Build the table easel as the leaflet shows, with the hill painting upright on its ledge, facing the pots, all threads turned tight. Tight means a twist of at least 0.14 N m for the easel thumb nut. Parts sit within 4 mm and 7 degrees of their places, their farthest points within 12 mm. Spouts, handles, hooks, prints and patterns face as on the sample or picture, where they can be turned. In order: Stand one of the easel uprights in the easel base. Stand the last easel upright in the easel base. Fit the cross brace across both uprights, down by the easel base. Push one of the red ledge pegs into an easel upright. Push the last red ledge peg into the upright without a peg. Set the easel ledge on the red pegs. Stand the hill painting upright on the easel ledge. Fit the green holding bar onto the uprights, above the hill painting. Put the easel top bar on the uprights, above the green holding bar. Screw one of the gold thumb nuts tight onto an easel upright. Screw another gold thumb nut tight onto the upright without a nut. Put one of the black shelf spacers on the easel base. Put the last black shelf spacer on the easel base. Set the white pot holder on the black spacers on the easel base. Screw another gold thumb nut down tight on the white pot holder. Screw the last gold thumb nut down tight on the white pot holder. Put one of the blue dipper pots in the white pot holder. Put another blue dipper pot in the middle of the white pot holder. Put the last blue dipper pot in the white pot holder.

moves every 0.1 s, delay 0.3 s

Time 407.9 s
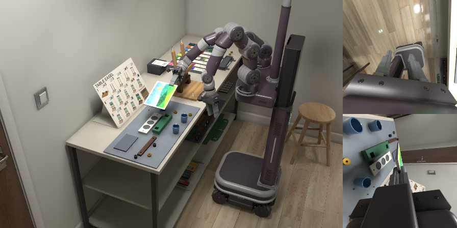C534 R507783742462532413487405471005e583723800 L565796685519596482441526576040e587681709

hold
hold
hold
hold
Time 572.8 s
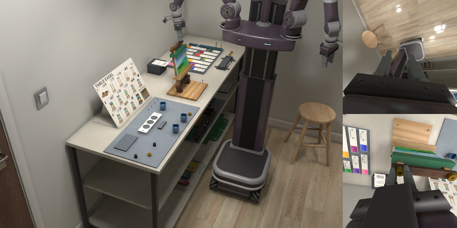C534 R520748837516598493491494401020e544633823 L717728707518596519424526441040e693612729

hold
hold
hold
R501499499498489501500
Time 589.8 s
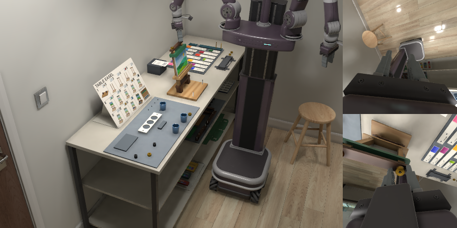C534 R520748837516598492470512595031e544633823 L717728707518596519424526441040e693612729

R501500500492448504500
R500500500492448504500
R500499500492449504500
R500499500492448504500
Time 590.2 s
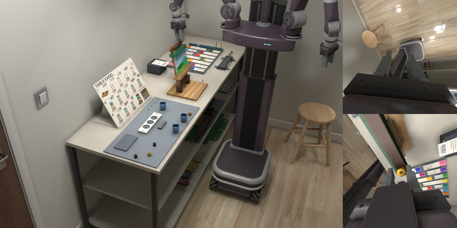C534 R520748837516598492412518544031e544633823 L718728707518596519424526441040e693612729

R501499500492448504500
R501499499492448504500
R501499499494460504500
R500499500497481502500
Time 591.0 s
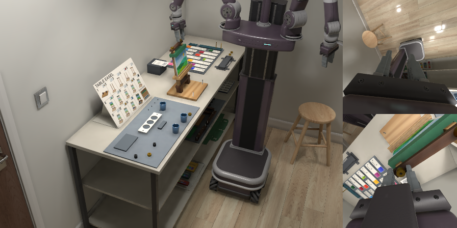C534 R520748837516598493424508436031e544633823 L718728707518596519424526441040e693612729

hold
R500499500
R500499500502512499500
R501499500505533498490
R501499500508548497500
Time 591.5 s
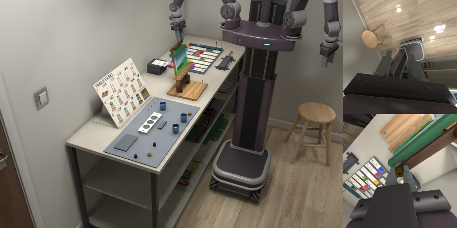C534 R520748837516598493423508436020e544633823 L717728707518596519424526441040e693612729

R501499500508554496500
R500499500508554496500
R501499500508554496500
R501499500509554496500
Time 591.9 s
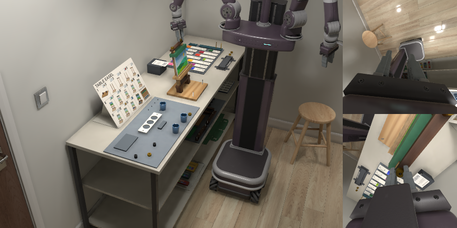C534 R520748837516598493403515483019e544633823 L717728707518596519424526441040e693612729

R501499500509554496500
R501499500508555496500
R501499500508554496500
R501499500508555496500
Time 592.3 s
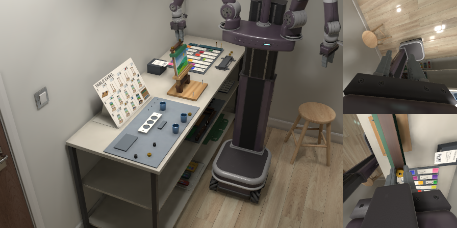C534 R520748837516598493422517561019e544633823 L717728707518596519424526441040e693612729

R501499499508554496500
R501499499508554496500
R501499499508555496500
R501499499507554496500
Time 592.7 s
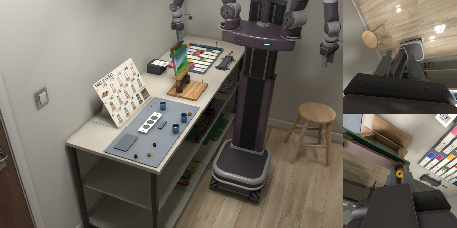C534 R520748837516599493492508599019e544633823 L717728707518596519424526441040e693612729

R501499499507554496500
R500499499508555496500
R500499499508555496500
R500499499508554496500
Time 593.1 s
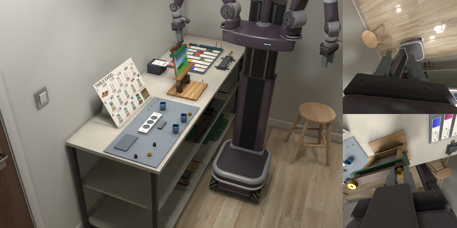C534 R520748837516598493566494575019e544633823 L717728707518596519424526441040e693612729

R500499499508554496500
R501499499508554496500
R501499499508554496500
R501499499509554496500
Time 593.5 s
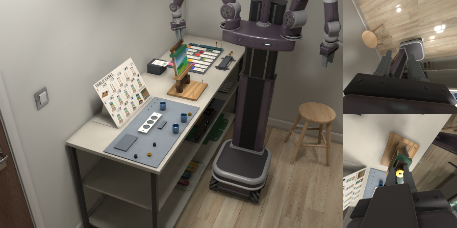C534 R520748837517598493599484503019e544633823 L717728707518596519424526441040e693612729

R500499499509555496500
R500499500509554496500
R501499500508554496500
R501499499507547497500
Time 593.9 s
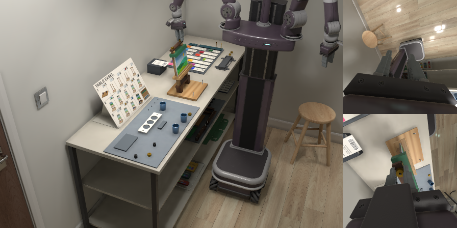C534 R520748837516598493568484429019e544633823 L717728707518596519424526441040e693612729

R501499499505535497500
R500499499503521498500
hold
R501499499500502500500
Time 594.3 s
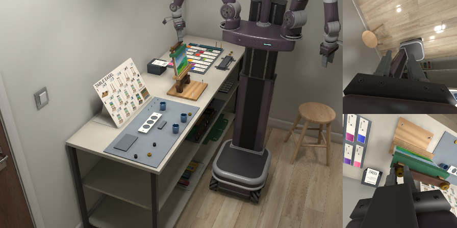C534 R520748837516598493503493400019e544633823 L717728707518596519424526441040e693612729

hold
hold
hold
R500499500499500500512
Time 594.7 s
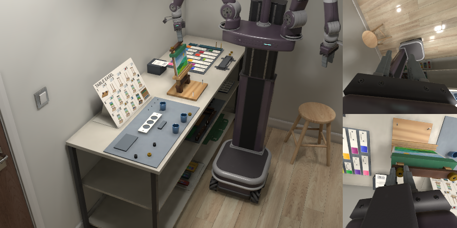C534 R520748837516598493490495401019e544633823 L717728707518596519424526441040e693612729

hold
hold
hold
R501500499500496500500
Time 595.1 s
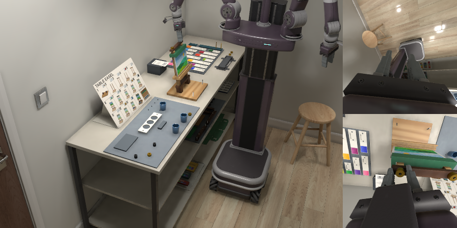C534 R520748837516598492490494401031e544633823 L717728707518596519424526441040e693612729

R501500499497478502500
R501499500494459503500
R501499500492450504500
R500499499491448504500
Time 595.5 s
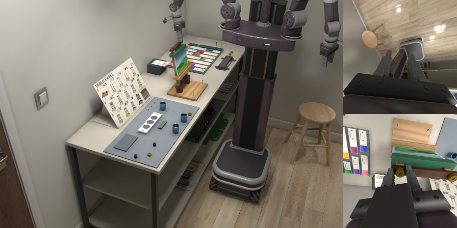C534 R520748837516598493503492400031e544633823 L717728707518596519424526441040e693612729

R500499500491448504500
R500499500492449504500
R501499500492448504500
R501499499492448504500
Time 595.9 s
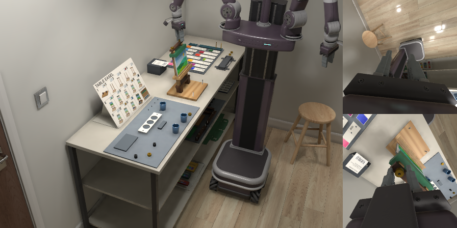C534 R520748837516598492564484425031e544633823 L718728707518596519424526441040e693612729

R500500499492449504500
R500500500492448504500
R501499500491448504500
R501499500491448504500
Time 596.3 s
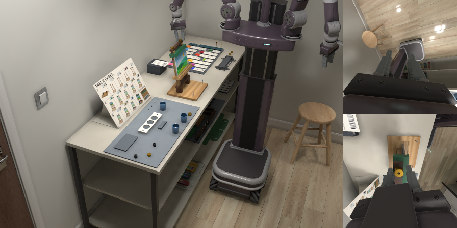C534 R520748837516598493599484502031e544633823 L718728707518596519424526441040e693612729

R501499500492448504500
R500499500492448504500
R500500499492448504500
R501500499492448504500
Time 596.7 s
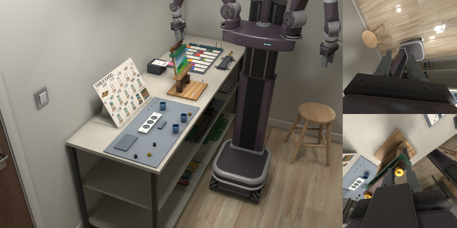C534 R520748837516598492569494572031e544633823 L717728707518596519424526441040e693612729

R501499499492448504500
R500499500492448504500
R500499500492448504500
R501500500492448504500
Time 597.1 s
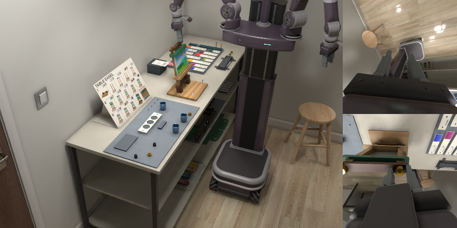C534 R520748837516598492499508600031e544633823 L717728707518596519424526441040e693612729

R501500499492448504500
R501499499492448504500
R500499500492448504500
R500499500492448504500
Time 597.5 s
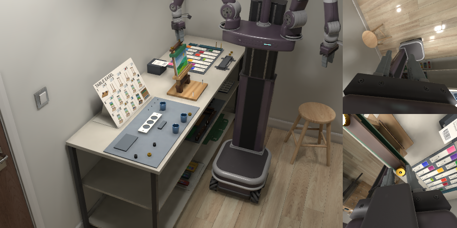C534 R520748837516598492429517569031e543633823 L717728707518596519424526441040e693612729

R501500500492449504500
R501500499492448504500
R501499499492448504500
R500499500492452504500
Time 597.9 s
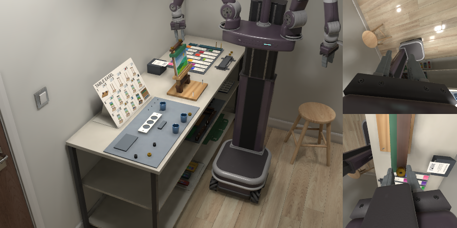C534 R520748837516598493401516498031e543633823 L717728707518596519424526441040e693612729

R500499500495470502500
R501499500498489501500
hold
R501500499500500500481
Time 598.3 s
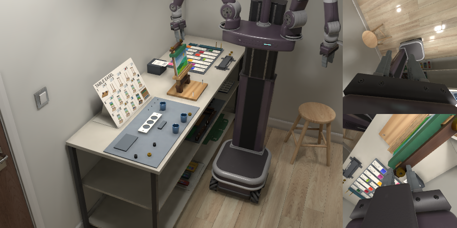C534 R520748837517598492422508437031e543633823 L718728707518596519424526441040e693612729

hold
hold
hold
R500500500501504500500
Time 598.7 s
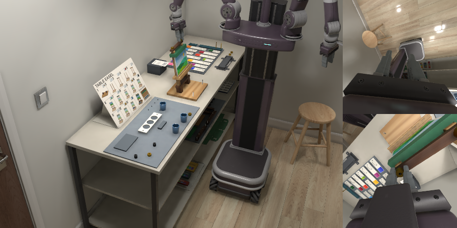C534 R520748837516598492424508436020e543633823 L718728707518596519424526441040e693612729

R500500500504523498490
R500500500507543497500
R501499500508552496500
R501499500508554496500
R501499500508554496500
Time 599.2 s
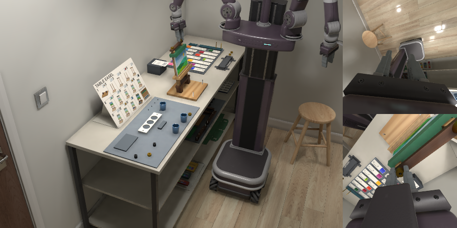C534 R520748837516598493411511455019e543633823 L718728707518596519424526441040e693612729

R501499500509554496500
R501499500509554496500
R501499500508554496500
R501499500508554496500
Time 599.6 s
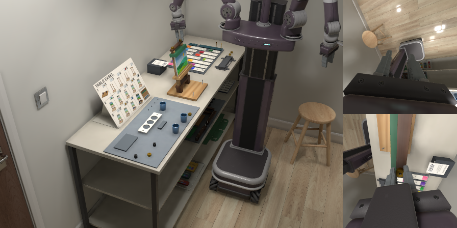C534 R520748837516598492408518534019e543633823 L717728707518596519424526441040e693612729

R501499500508554495500
R501499500508554495500
R501499499508555496500
R501499499508554496500
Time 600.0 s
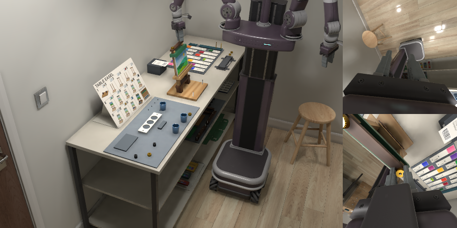C534 R520748837516599493462513592019e543633823 L717728707518596519424526441040e693612729

R501499499508554496500
R501500499508555496500
R500500499508555496500
R500500499508555496500
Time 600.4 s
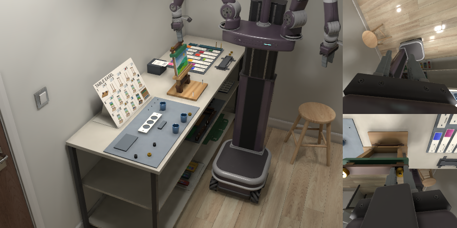C534 R520748837516598493541500591019e543633823 L717728707518596519424526441040e693612729

R500500499508551497500
R501499499505535498500
R501500499502519499500
R500499499500498500500
